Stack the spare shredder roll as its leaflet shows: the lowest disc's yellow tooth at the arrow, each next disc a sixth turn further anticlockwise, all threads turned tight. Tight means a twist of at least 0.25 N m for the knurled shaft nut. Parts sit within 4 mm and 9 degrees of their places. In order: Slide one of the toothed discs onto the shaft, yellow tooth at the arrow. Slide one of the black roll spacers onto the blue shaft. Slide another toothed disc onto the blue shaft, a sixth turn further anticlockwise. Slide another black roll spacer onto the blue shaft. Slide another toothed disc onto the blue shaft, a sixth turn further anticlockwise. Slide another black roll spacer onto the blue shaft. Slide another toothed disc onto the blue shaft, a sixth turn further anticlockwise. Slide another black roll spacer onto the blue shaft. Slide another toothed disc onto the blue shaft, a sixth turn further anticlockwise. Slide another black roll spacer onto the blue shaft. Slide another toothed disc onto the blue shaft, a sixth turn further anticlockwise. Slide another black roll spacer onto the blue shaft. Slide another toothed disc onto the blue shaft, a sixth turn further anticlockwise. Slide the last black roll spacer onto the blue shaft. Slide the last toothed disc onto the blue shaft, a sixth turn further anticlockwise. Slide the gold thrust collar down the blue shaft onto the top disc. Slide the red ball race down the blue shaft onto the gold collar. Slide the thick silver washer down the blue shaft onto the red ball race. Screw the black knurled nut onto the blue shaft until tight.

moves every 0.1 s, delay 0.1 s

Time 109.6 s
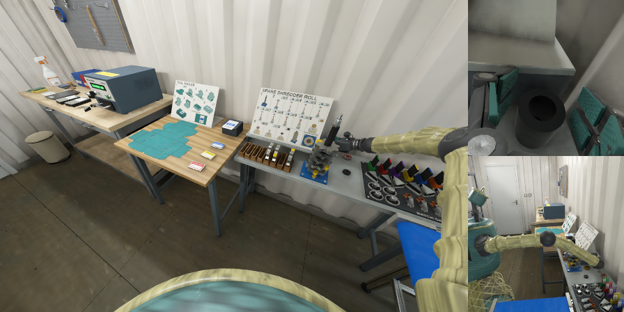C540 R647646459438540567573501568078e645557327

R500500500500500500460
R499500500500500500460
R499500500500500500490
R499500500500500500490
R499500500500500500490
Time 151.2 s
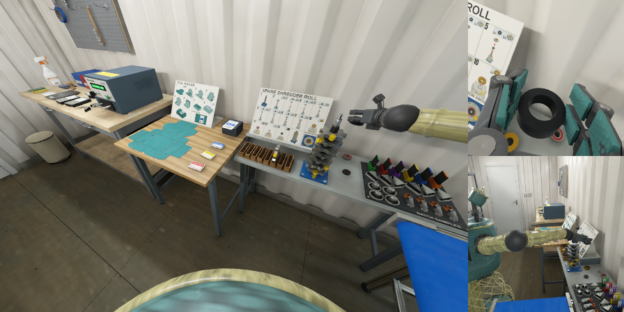C540 R646579421521540589597501477058e676531260

R454457485500517500500
R447464490500514499500
R451475493500512499500
R459487494500510500500
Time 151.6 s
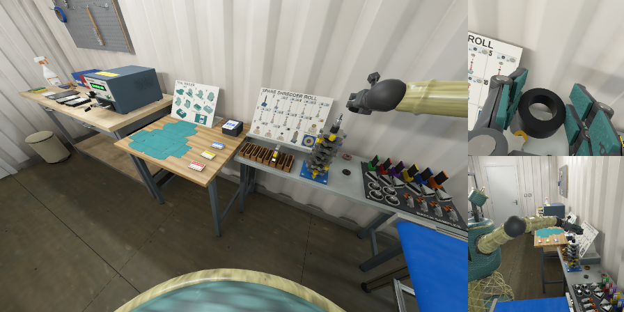C540 R629561413542540582589501454058e666514265

R473503497500508500500
R486515500500507500500
R495514502500504500500
hold
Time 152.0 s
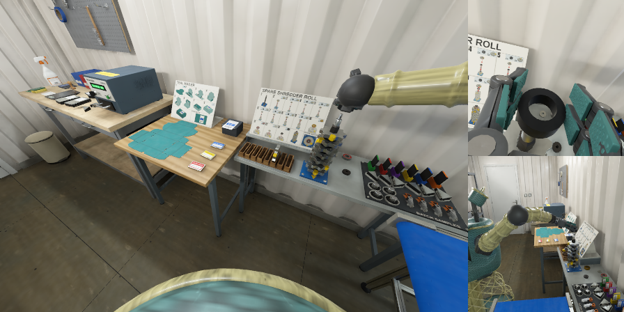C540 R617561411552540575582501443058e657504275

R499499500
hold
hold
hold
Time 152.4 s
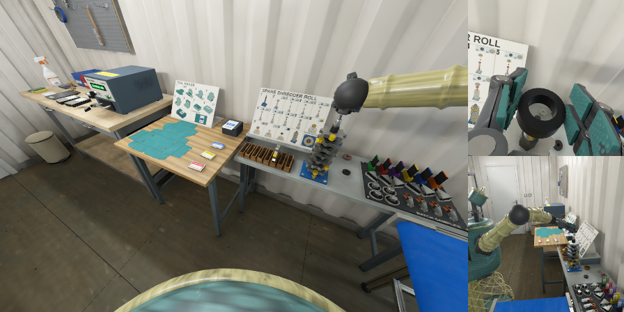C540 R616562411553540575581501442058e656504277

hold
R499499500
hold
hold
hold
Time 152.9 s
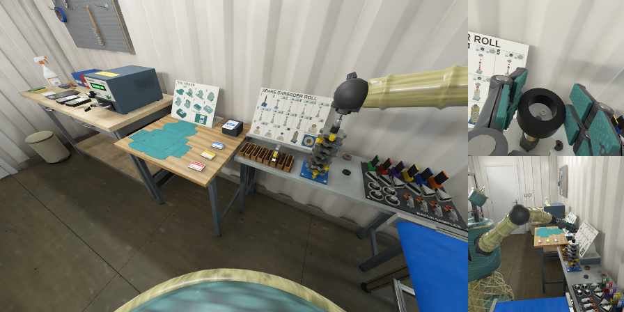C540 R616563411553540575581501442058e656504277

R500511499
R500524499
R500532500
R499533500499500501500
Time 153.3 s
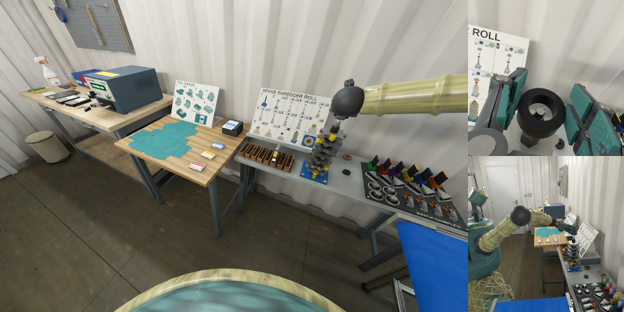C540 R617569411553540575581501442058e657506278

R499527499
R499519499
R499516499
R499515500
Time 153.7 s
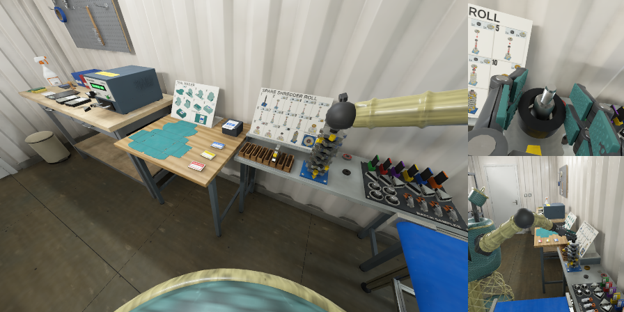C540 R617580411553541574581501442058e657510283

R499515500
R499514499
R499508499
R499503500500500499518
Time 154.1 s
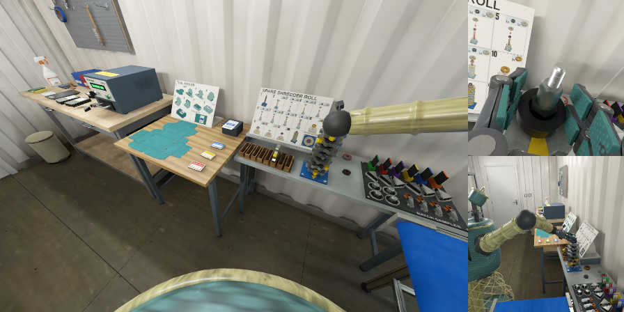C540 R617587411553541574581501442058e658513285

R499500499
R499500499500500500500
hold
hold
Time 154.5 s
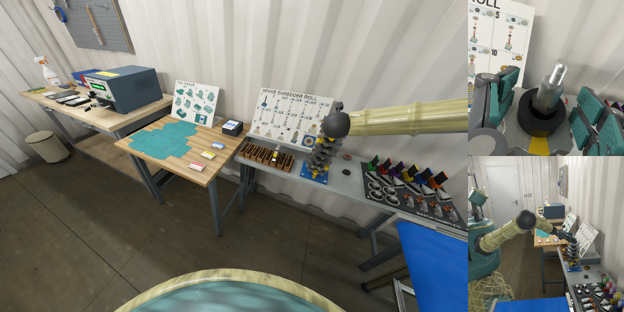C540 R617587411553541575581501442076e658513286

R492495491e498493496
R483490483499500501486
R469489479496499503500
R457494480491498505465
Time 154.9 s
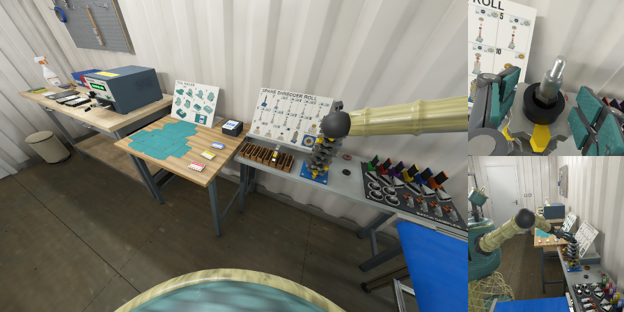C540 R612585407552542574582501442067e657511284

R446502487486497508500
R440510496482496511479
R442522507482495511500
R450533516484496510500
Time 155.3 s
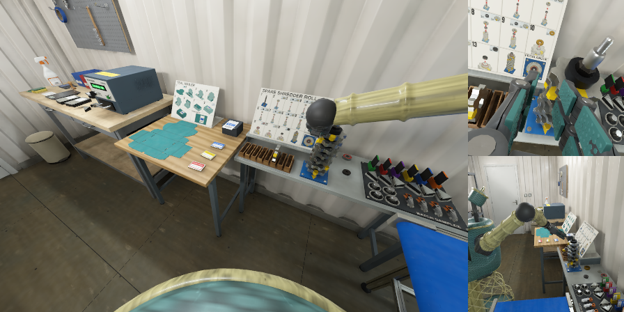C540 R589587402542563566584499446029e649504289

R461544524486497509500
R468549529489497508500
R472551531490497507500
R473551531491497506500
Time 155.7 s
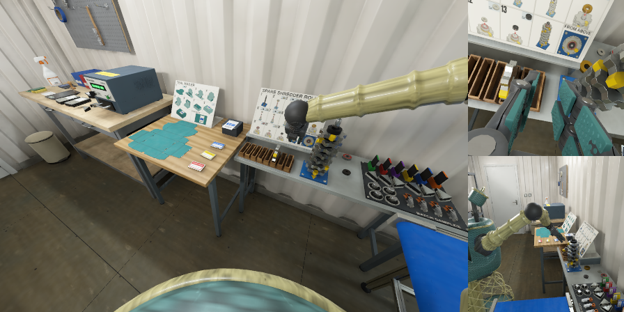C540 R573606412532578554586499450029e638507307

R473549530491497506500
R475546528492497506500
R482537522494498505500
R489526515496498504500
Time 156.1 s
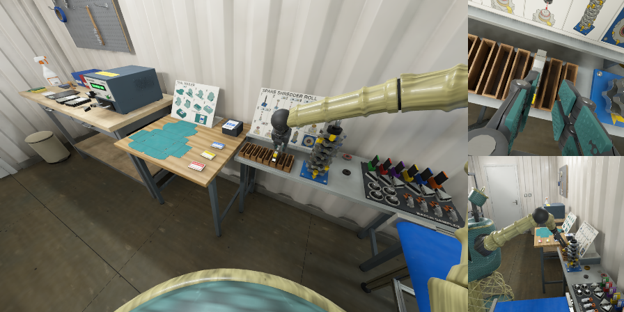C540 R563626424524587543588499453029e628519325

R494513508
hold
hold
R500500500500500500500
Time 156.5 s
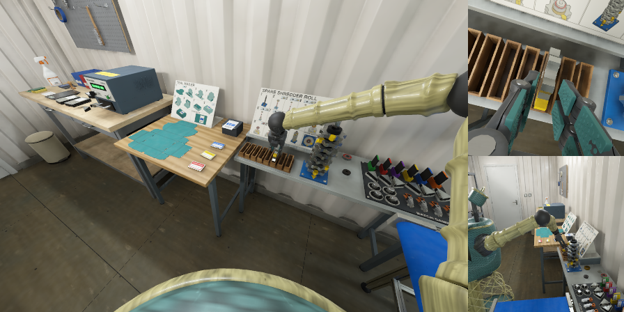C540 R560631427521589542589501454029e625524330

R501501501
R501506503
R502510504
R503513505
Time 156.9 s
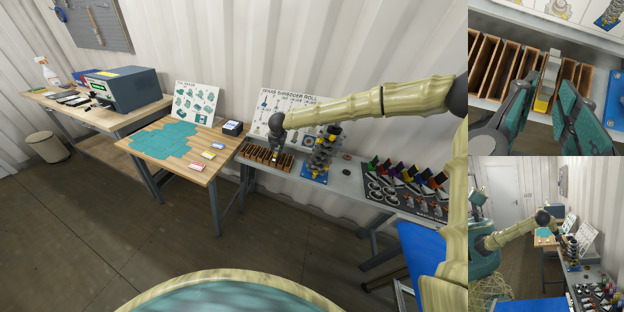C540 R561633428521589541589500454029e625524330

R504513506
R502508504
R500503501500500500471
R500500500
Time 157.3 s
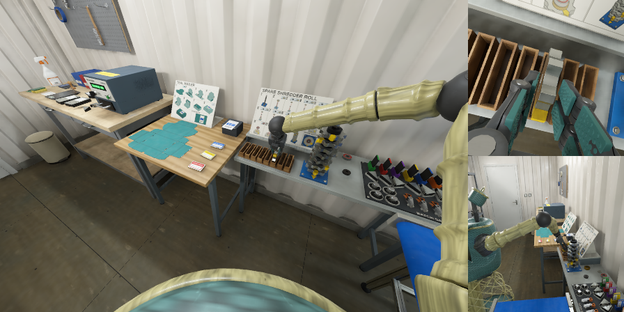C540 R562637430521589541589500454029e625527332

R500501500
hold
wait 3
R500489500
R500474500
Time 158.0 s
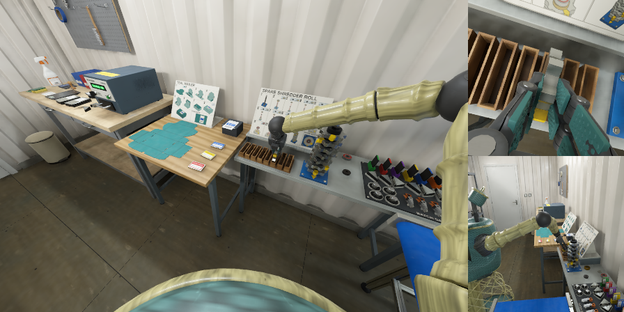C540 R562637430521589541589500454018e625527332

R501452501502499499500
R501435499503498497500
R504429497504493493500
R509430497506488490500
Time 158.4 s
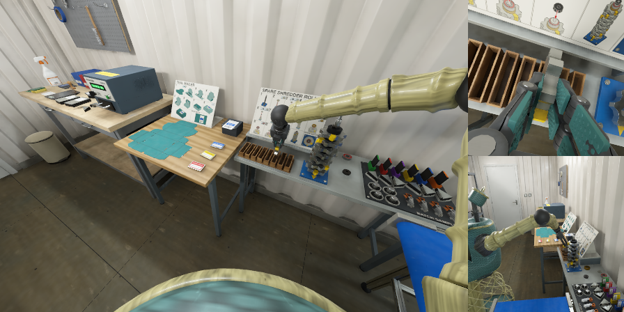C540 R563621430521588542589499455018e626520326

R515437497508484486500
R518445496509482484500e512477470
R519454496509481482500
R520461495509480482500
